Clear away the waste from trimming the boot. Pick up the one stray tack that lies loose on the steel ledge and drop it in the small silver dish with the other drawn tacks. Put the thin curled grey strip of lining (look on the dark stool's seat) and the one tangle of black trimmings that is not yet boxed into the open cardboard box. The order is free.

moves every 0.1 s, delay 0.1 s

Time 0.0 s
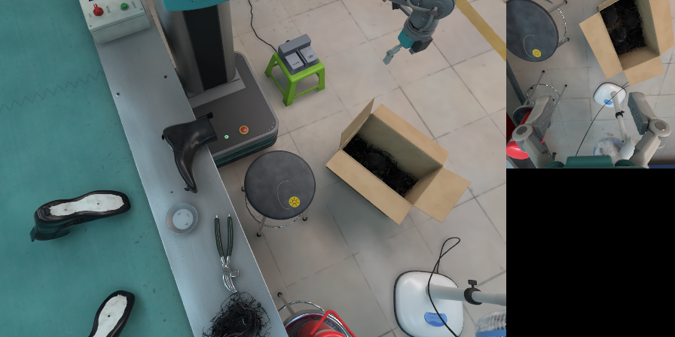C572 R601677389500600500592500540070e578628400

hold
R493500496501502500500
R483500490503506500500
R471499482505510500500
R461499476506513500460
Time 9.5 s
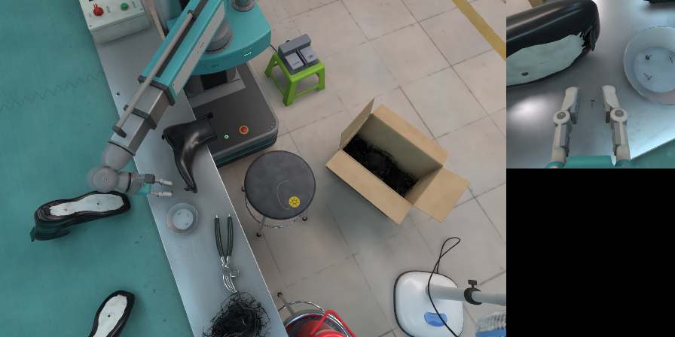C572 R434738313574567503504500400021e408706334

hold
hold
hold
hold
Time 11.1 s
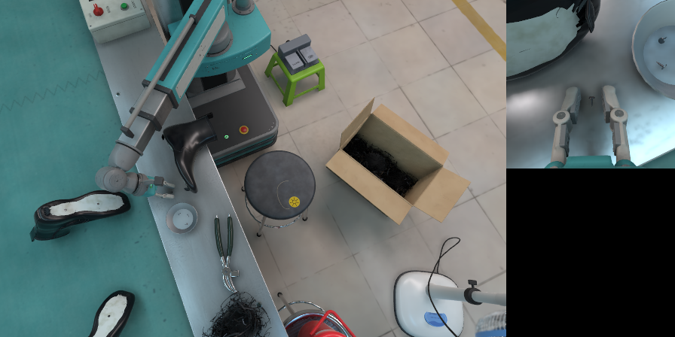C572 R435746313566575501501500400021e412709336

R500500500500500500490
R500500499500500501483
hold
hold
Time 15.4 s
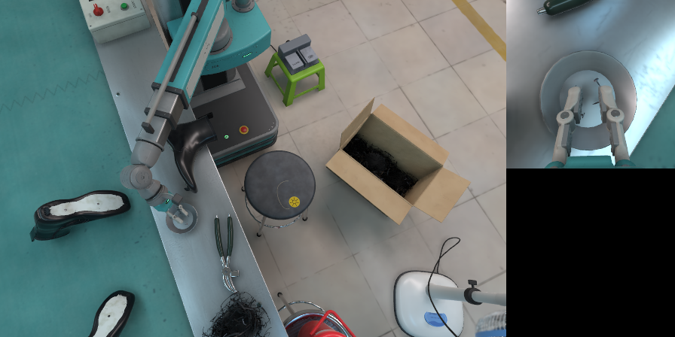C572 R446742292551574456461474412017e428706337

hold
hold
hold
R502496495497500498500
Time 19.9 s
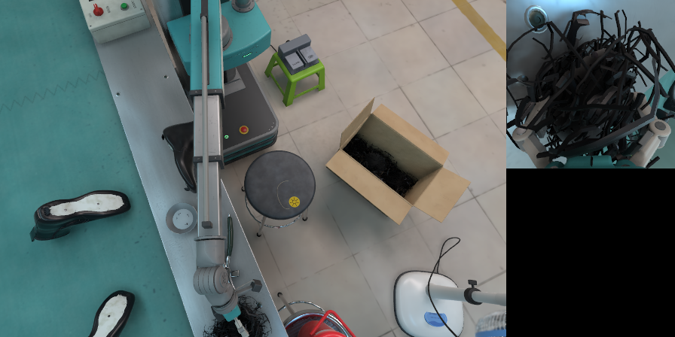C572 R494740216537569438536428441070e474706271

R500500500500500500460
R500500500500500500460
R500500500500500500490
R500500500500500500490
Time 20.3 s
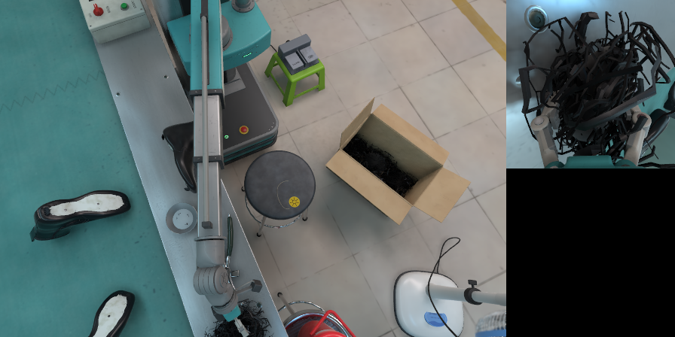C572 R494740216537569438536428441049e474706271

R500500500500500500490
R500500500500500500490
R500500500500500500490
R500500500500500500490
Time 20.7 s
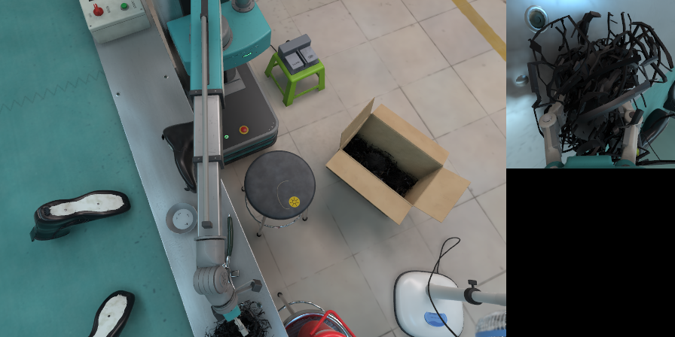C572 R494740216537569438536428441040e474706271

R500500500500500500490
R500500500500500500490
R500500499500500500490
R500501499500500500490
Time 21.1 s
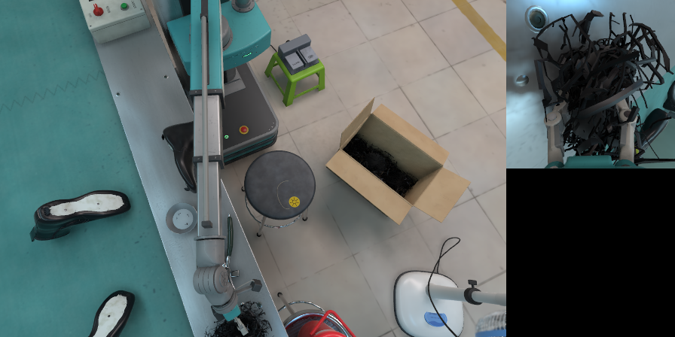C572 R494740216537569438536427441033e473706271

R500501500500500500490
R500500500500500500490
R500500500501500500490
R500500500501500500490
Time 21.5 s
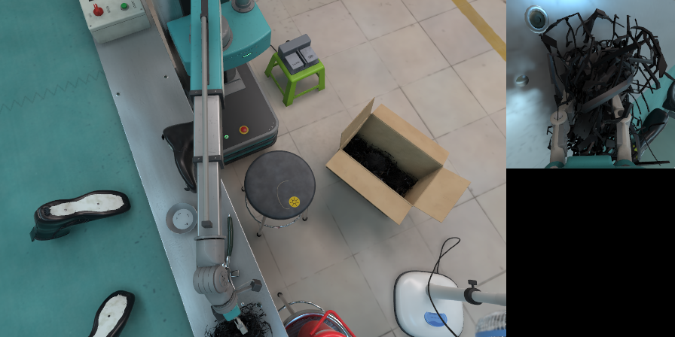C572 R494740216538568438536427442025e473707271

R500500500500500500490
R500500499500500500490
R500500500500500500490
R500500500501500501490
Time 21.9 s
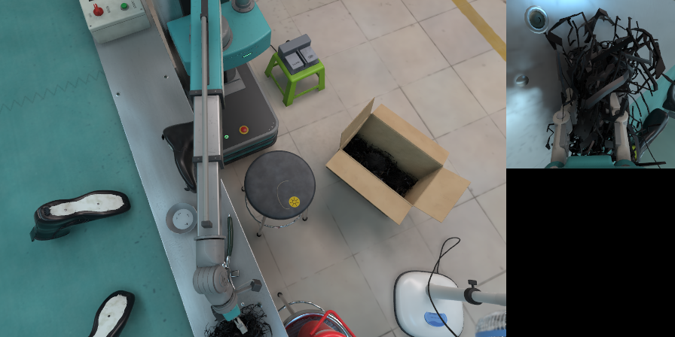C572 R494740216538568438535427441021e473707271

R500500500501500501490
R502500501500500500500
R511499507499499498500
R523497514498498497500
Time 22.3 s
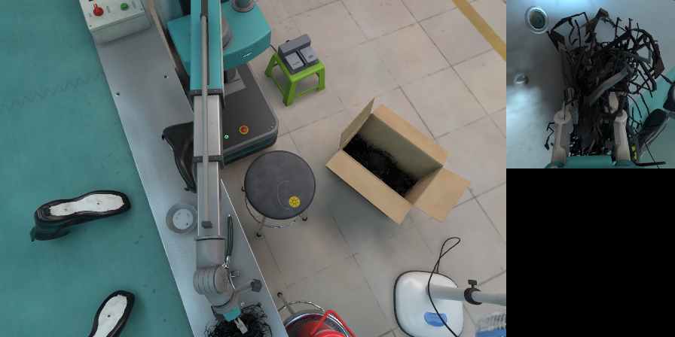C572 R494740216538569438536428441020e474706271

R534495522498498496500
R540493528498497495500
R542494530498496495500
R542495530499495496500
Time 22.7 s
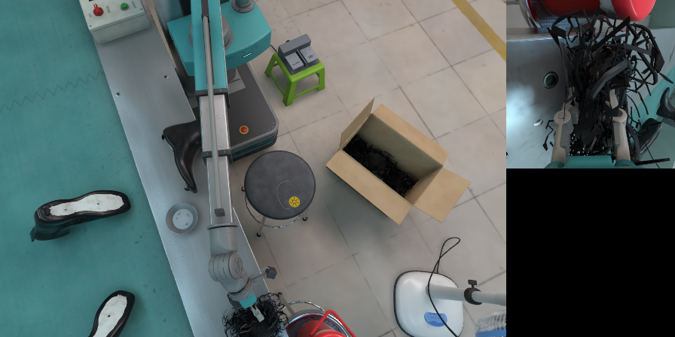C572 R508738225544565437533424445020e483707280

R543496531500495496500
R543496531500495496500
R541496531500495497500
R541497532500494497500
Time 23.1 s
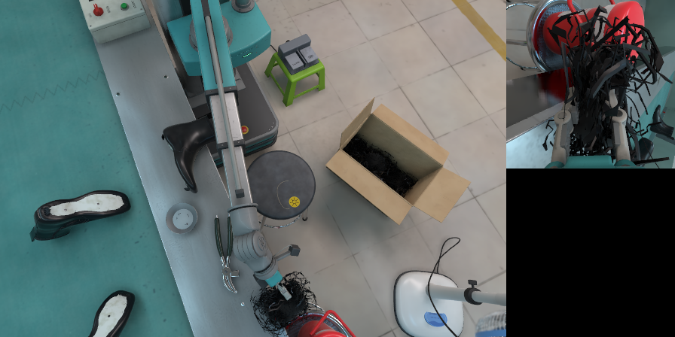C572 R527736239552561440533421448020e496706292

R541497533500494497500
R541498533500494498500
R540499533500494498500
R540499534501493498500
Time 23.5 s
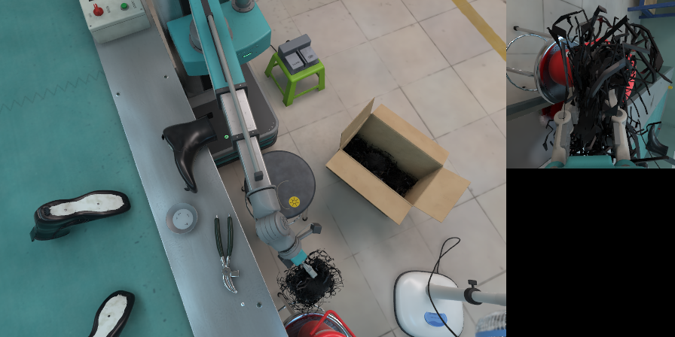C572 R545735254559559445534420451020e509706304

R540499534501493498500
R539498535501493499500
R538498535501493499500
R538499535501493499500
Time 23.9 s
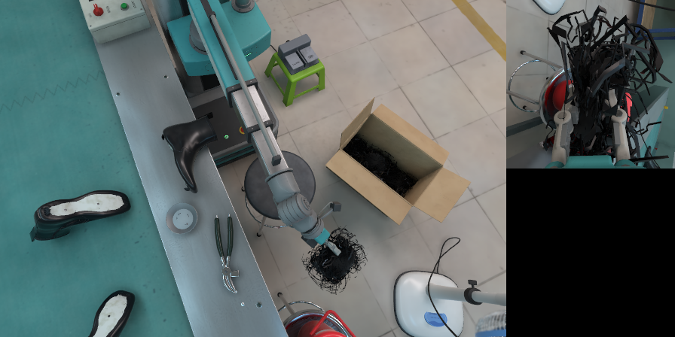C572 R561735267565558451537420453020e521706315

R539500536501493499500
R538500537501493499500
R537500537501493499500
R537500536501492499500
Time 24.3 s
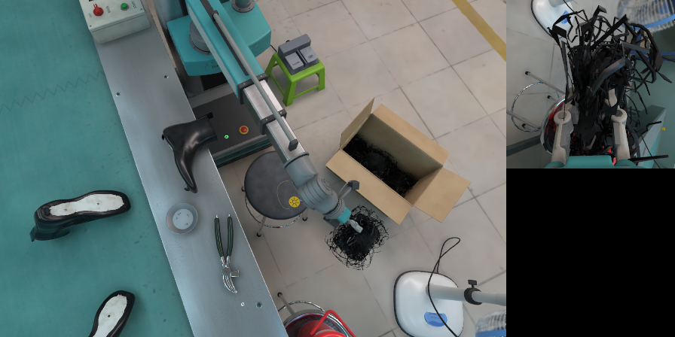C572 R580735285570558460541420456020e533706326

R537500537501492499500
R536501537501492500500
R536501538501492500500
R536501538501492500500
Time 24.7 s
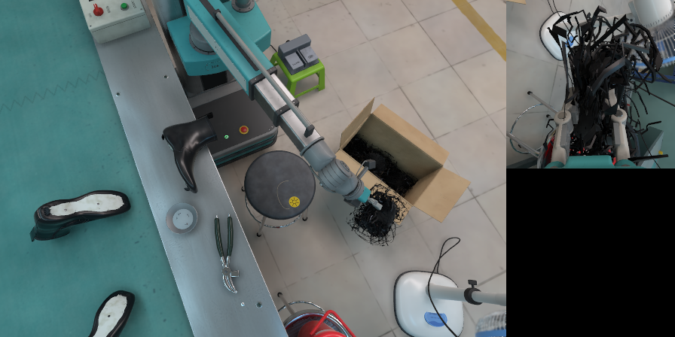C572 R596735302575559469546421460020e546706337

R535502538500491501500
R535502539500491501500
R535502539501492501500
R535503539501491502500
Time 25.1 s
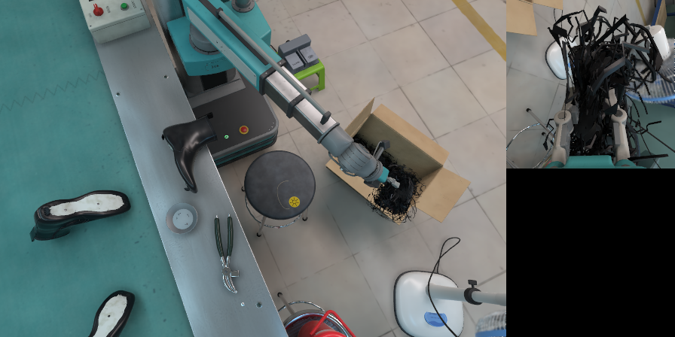C572 R610736317577560478551422465020e558706347

R534504538500491503500
R534504539500491503500
R534504540499491503500
R534505539499490504500
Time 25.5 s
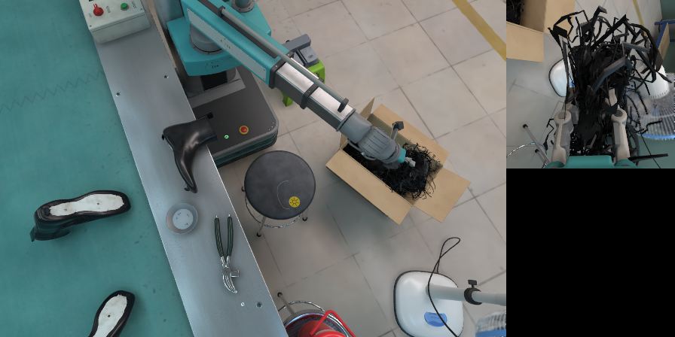C572 R628737336576564490559424473020e572706358

R533507539499490505500
R533508539499490506500
R533508539498490507500
R533509538497489508500
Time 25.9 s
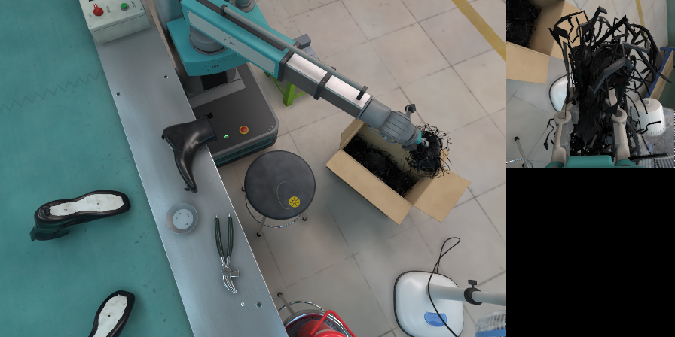C572 R643740354572569499568429484020e587707368

R533510538497488510500
R532512538496488511500
R530513535496489512500
R526513530496490513500
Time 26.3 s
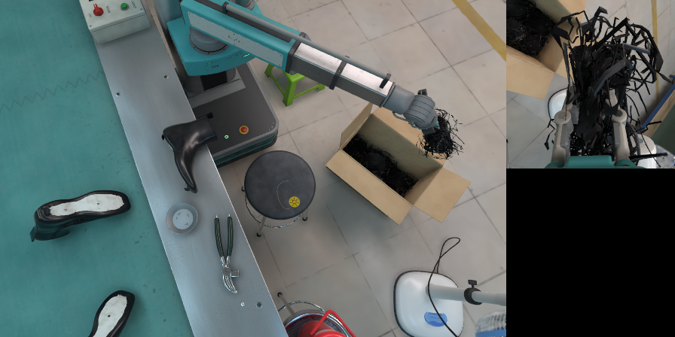C572 R658745371561579507579439500020e606706379

R520511524496491512500
R515508518496493511500
R510506512497495508500
R507504508498497506500
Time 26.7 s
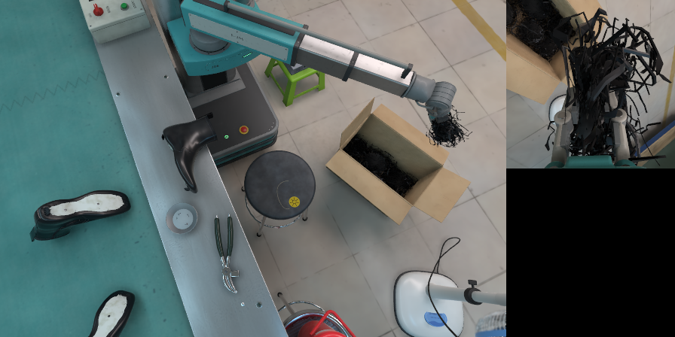C572 R666750382546588509587453514020e623706387

hold
hold
hold
R500500500
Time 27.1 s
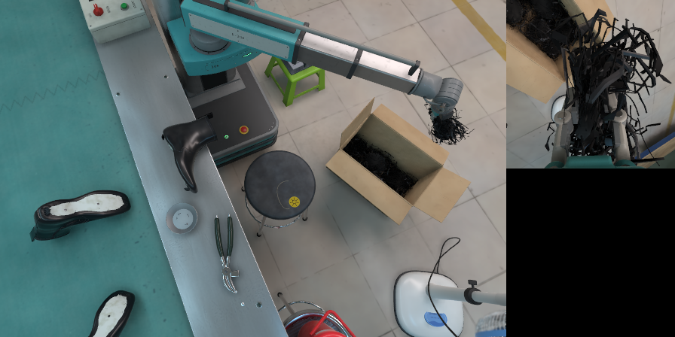C572 R669751384539592508590460518020e627706389

hold
R500502500
R500505500e500506500
R500509500e500509500
R500511500e500512500
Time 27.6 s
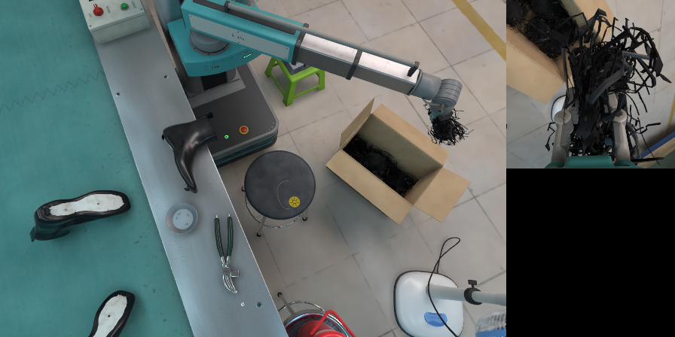C572 R669753384539592508590460518020e627707389

R500514500e500515500
R500518500e500518500
R500521500e501521500
R500523500e501521500
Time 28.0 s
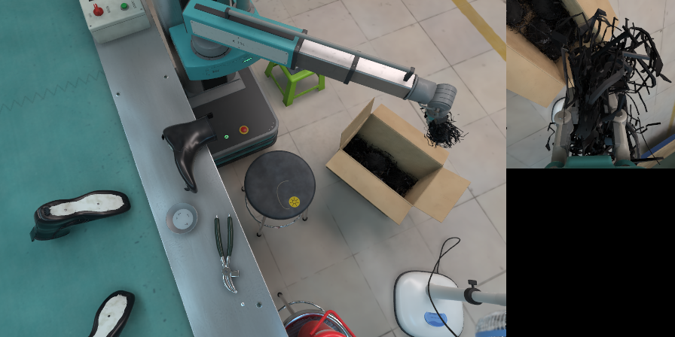C572 R669760384539592508590460518020e627714389

R500526500e502521500
R500527500e503521500
R500527500e502521500
R500526500e501521500
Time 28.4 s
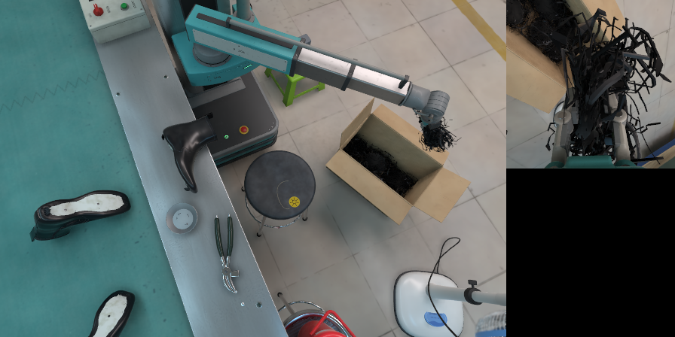C572 R669770384538592507590461518020e627724389

R500527500e501521500
R500526500e500521500
R500527500e501521500
R500527500e501521500
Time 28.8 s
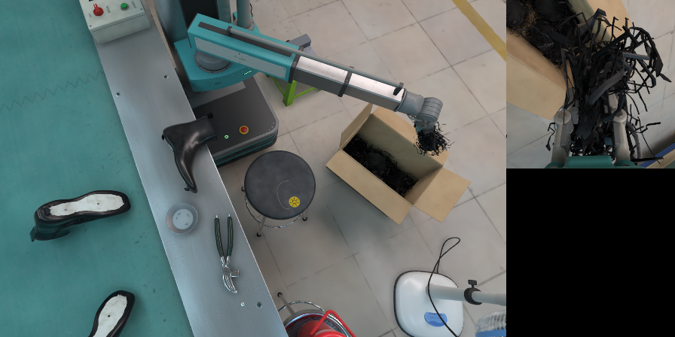C572 R669780384538592507590461518020e627734389

R500527500e501521500
R499527500e500521500
R499527500e500521500
R500527500e501521500
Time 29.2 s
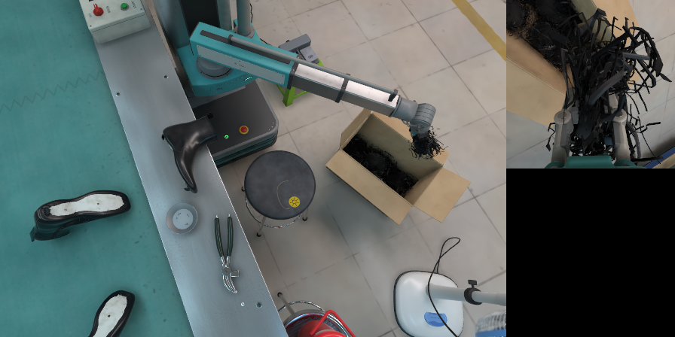C572 R669790384538592507590461518020e627744389

R500526500e501521500
R500526500e501521500
R500527500e501521500
R500528500e501521500
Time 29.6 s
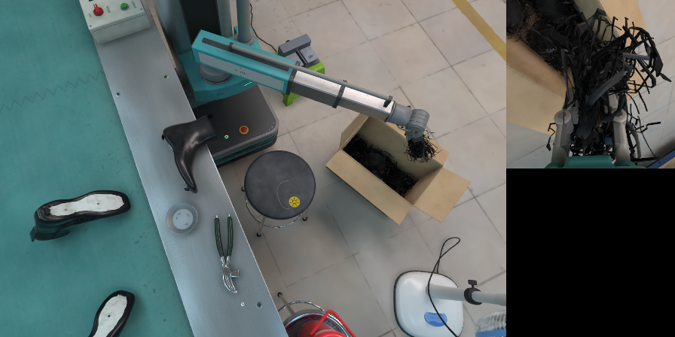C572 R669800384538592507590461518020e627754389

R500526500e500521500
R500526500e500521500
R500526500e501521500
R500527500e501521500
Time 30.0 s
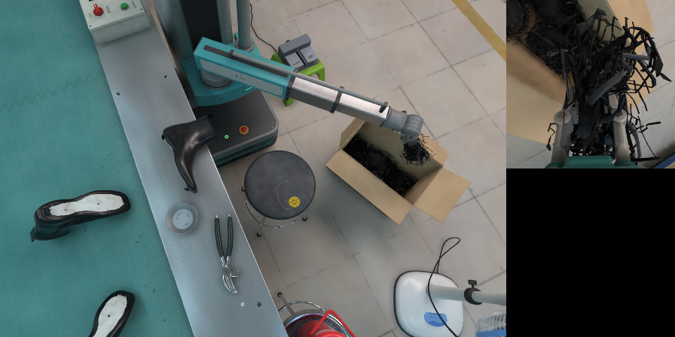C572 R669810384538592507590461518020e627764389

R500526500e501521500
R500526500e500521500
R500527500e501521500
R500526500e501521500
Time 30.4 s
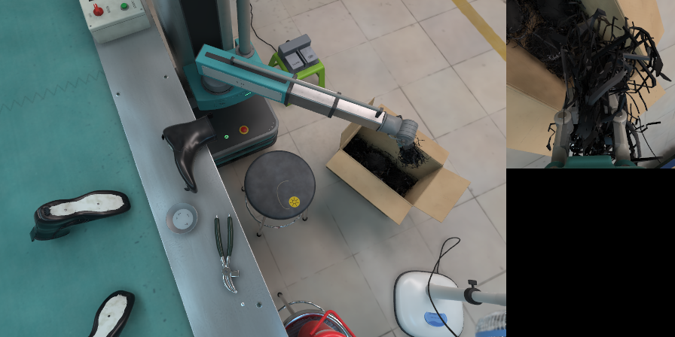C572 R669820384538592507590461518020e627774389

R500527500e501521500
R500527500e501521500
R500526500e500521500
R500527500e500521500
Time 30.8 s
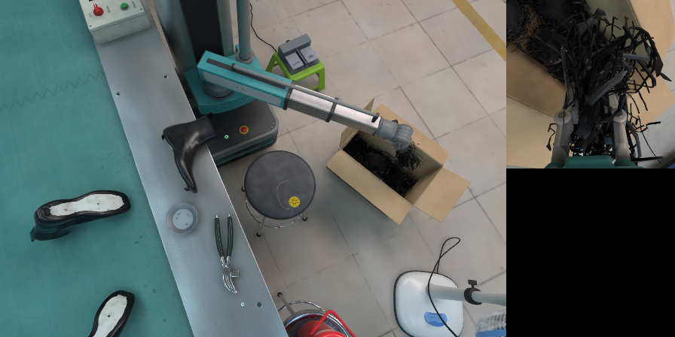C572 R669830384538592507590461518020e627784389

R500526500e500521500
R500526500e500521500
R500527500e500521500
R500525500e500521500
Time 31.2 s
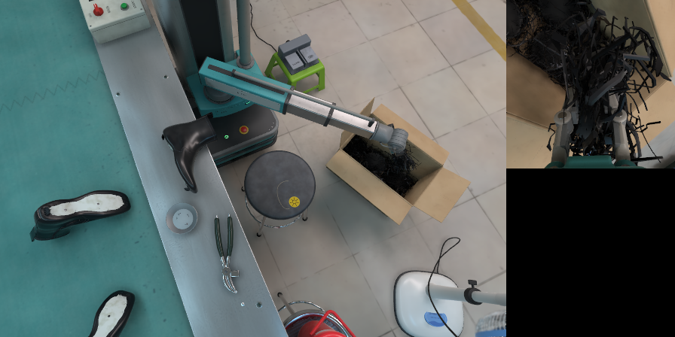C572 R669839384538592507590461518020e627794389

R500523500e499521500
R499519500e498520499
R500514500e499515499
R500509500e500510500
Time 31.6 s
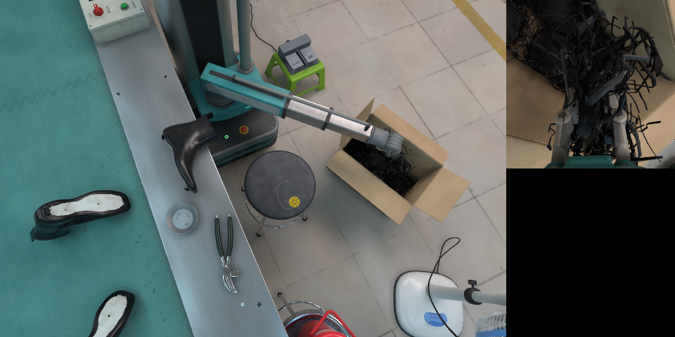C572 R669849384539592508590460518020e627803389

R500506500e500506500
hold
hold
hold
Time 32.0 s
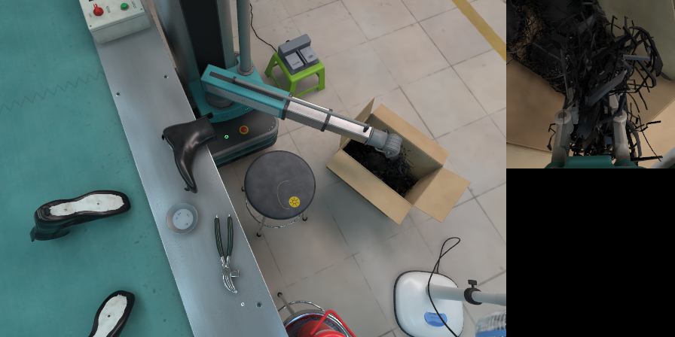C572 R669851384539592508590460518020e627806389

hold
R500500500500500500540
R500500500500500500540
R500500500500500500540
R500500500500500500535
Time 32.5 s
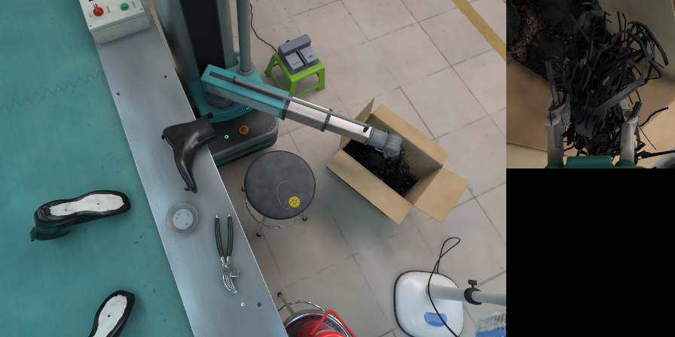C572 R669851384539592508590460518038e627806389

hold
hold
hold
hold
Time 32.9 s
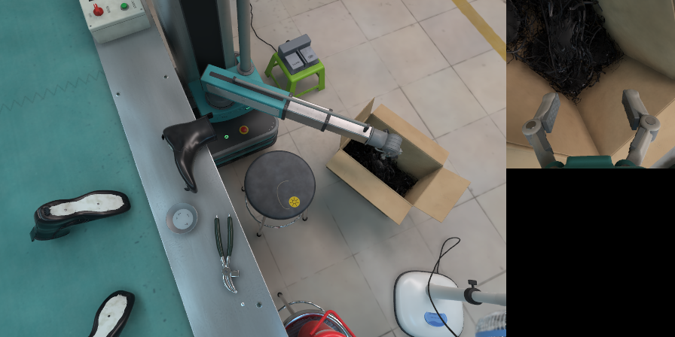C572 R669851384539592508590460518065e627806389

hold
hold
hold
hold
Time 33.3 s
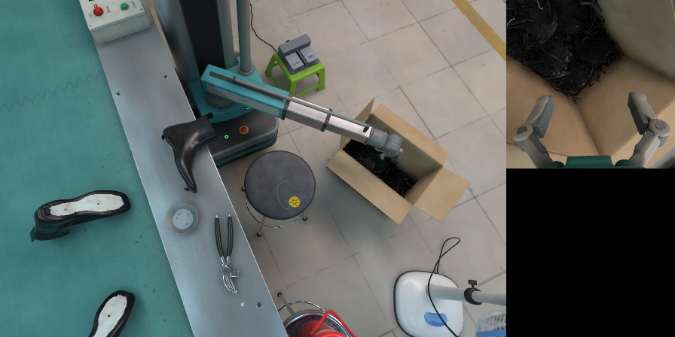C572 R669851384539592508590460518070e627806389

hold
hold
R500499500
R500495500e500496500
R500488500e500488500
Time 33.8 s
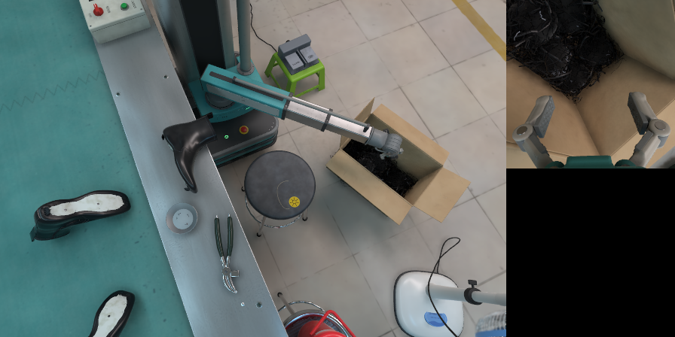C572 R669851384539592508590460518070e627806389

R500480500e499482499
R500474500e498479499
R500472500e497478499
R500472500e498478499
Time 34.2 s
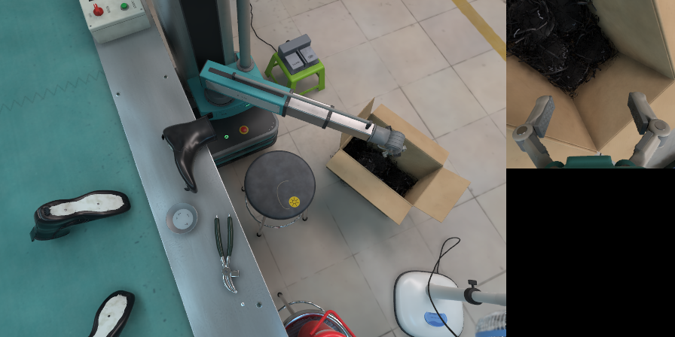C572 R669842384540591508589459518070e626799389

R500475500e500479500
R500482500e503481500
hold
hold
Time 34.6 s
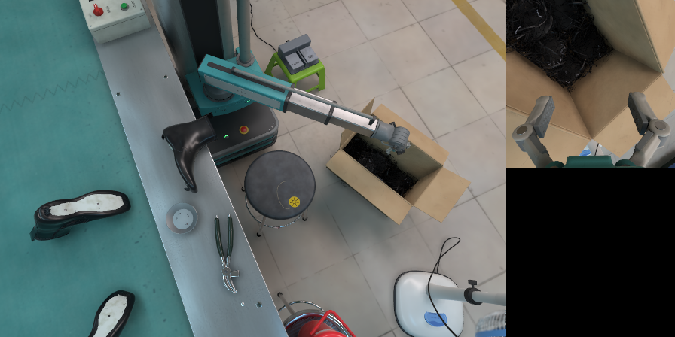C572 R669834384539592508590460518070e626789389

hold
hold
R499497500502501496500
R498493500503503492500
